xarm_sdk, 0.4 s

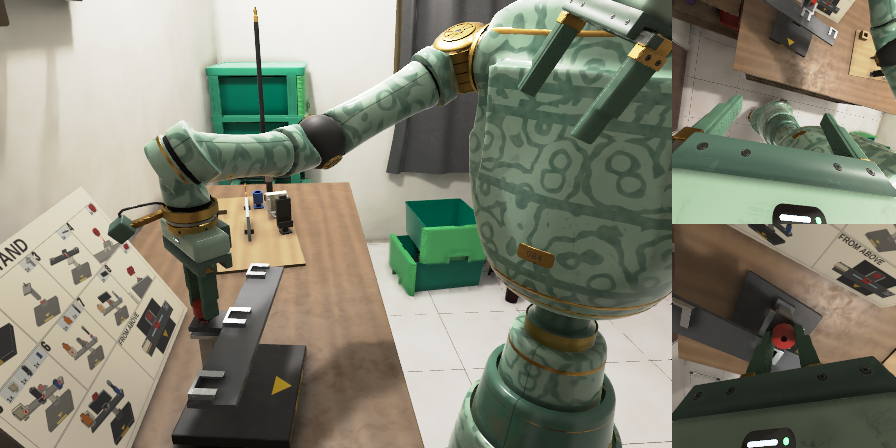R 601 -237 944, -1 -1 -100, 3 -100 1, 30. L 336 84 1230, 21 -38 -90, -55 -81 21, 110. Base. Camera 801 314 1302, -57 -72 -39, -78 62 0
right.set_servo_cartesian([601.1, -236.8, 943.8, 179.4, 0.5, 2.0])
right.set_gripper_position(233)
left.set_servo_cartesian([336.2, 83.8, 1230.3, 166.6, -22.4, -29.0])
left.set_gripper_position(850)
base.move(0.0, 0.0, 0.0)

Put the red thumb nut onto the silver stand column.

right.set_servo_cartesian([601.5, -236.9, 944.2, 179.2, -0.6, -49.2])
right.set_gripper_position(185)
left.set_servo_cartesian([336.3, 84.2, 1230.2, 166.5, -22.4, -29.0])
base.move(0.0, 0.1, 0.0)
